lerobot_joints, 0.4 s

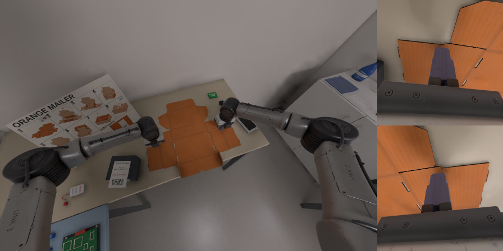R joints 73 43 -95 88 78 -73 41, 552 -254 40, 0 1 -100, 12 -99 -1, 0. L joints 73 31 -97 96 73 -75 75, 507 117 40, 0 -1 -100, 12 -99 1, 0. Torso joints 476. Base. Head -9 60. Camera 226 -10 678, 49 -8 -87, -16 -99 0
{"right_j1.pos": 73.0, "right_j2.pos": 42.8, "right_j3.pos": -95.2, "right_j4.pos": 88.3, "right_j5.pos": 78.4, "right_j6.pos": -72.6, "right_j7.pos": 40.6, "right_grip.pos": 0, "left_j1.pos": 72.7, "left_j2.pos": 30.7, "left_j3.pos": -97.0, "left_j4.pos": 95.6, "left_j5.pos": 73.4, "left_j6.pos": -75.4, "left_j7.pos": 74.8, "left_grip.pos": 0, "t1.pos": 475.8, "forward.pos": 0.0, "left.pos": 0.0, "turn_left.pos": 0.0, "pan.pos": -9.0, "tilt.pos": 60.1}

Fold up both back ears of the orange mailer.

{"right_j1.pos": 73.6, "right_j2.pos": 38.0, "right_j3.pos": -95.5, "right_j4.pos": 77.6, "right_j5.pos": 80.2, "right_j6.pos": -71.9, "right_j7.pos": 34.8, "right_grip.pos": 1, "left_j1.pos": 72.6, "left_j2.pos": 28.7, "left_j3.pos": -96.2, "left_j4.pos": 86.8, "left_j5.pos": 75.1, "left_j6.pos": -75.1, "left_j7.pos": 67.9, "left_grip.pos": 0, "t1.pos": 476.3, "forward.pos": 0.1, "left.pos": 0.0, "turn_left.pos": 0.0, "pan.pos": -9.1, "tilt.pos": 60.1}
